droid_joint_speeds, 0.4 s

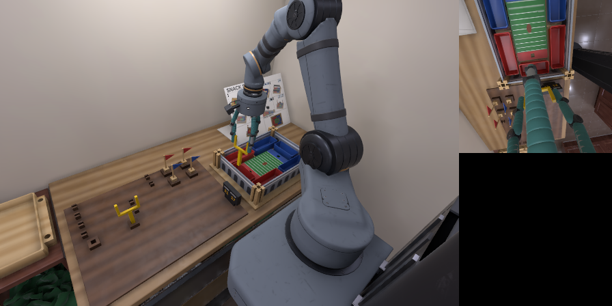R joints 49 -38 26 113 -12 48 29, 491 -182 205, -1 1 -100, -81 -59 0, 81. Torso joints 915. Base. Camera -5 326 719, 59 -51 -63, -61 -79 6

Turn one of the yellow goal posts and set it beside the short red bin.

[0.31, -0.01, 0.44, -0.13, 0.11, -0.36, 0.02, 0.41, 0.001, 0.000, 0.000, 0.000]
